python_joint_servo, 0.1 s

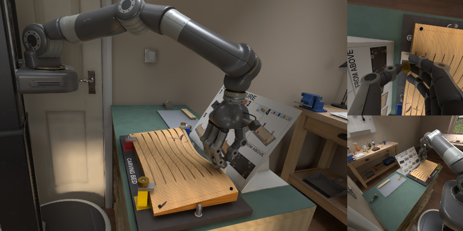R joints 41 68 -29 50 6 81 100, 506 -592 103, 0 1 -100, -99 14 0, 23, tips 0 -22 176, 30 17 176, 0 24 178, -30 17 177. Torso joints 855. Base. Camera 70 -995 407, 49 81 -32, 87 -49 9
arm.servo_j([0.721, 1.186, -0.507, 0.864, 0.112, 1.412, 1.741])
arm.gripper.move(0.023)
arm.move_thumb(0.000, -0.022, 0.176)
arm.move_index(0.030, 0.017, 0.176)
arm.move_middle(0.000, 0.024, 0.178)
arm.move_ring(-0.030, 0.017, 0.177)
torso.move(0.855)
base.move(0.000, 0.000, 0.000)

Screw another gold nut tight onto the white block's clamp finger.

arm.servo_j([0.687, 1.199, -0.591, 0.874, 0.183, 1.424, 2.087])
arm.gripper.move(0.008)
arm.move_thumb(0.000, -0.018, 0.174)
arm.move_middle(0.000, 0.020, 0.176)
arm.move_ring(-0.030, 0.016, 0.177)
